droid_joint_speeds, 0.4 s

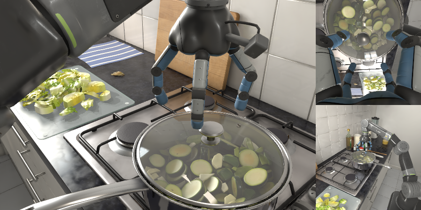R joints -123 -47 -94 55 129 -111 54, 516 -184 1132, 0 0 -100, -65 76 0, 108, tips 0 -63 147, 61 0 147, 0 61 147, -61 0 147. Camera 201 -478 1370, 53 68 -50, 78 -62 -2

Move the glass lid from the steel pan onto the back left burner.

[-0.06, -0.05, -0.01, -0.06, -0.08, 0.00, -0.20, 0.23, 0.000, 0.000, 0.000, 0.000, 0.000, 0.000, 0.000, 0.000, 0.000, 0.000, 0.000, 0.000]
